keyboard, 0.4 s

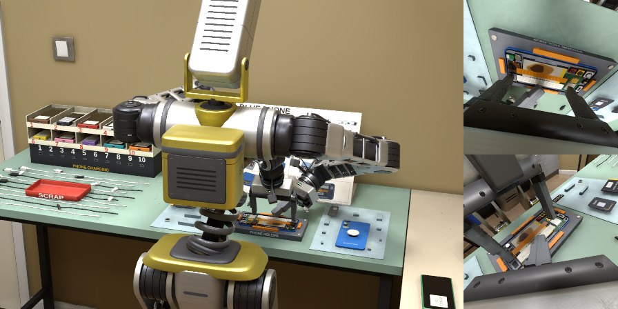R 142 833 1798, -73 48 -49, -56 0 83, 0. L 132 822 1773, 9 94 33, -96 0 27, 105. Base. Camera 871, 0 34 94, 100 -1 0

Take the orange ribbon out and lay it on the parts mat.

L> a1 f10
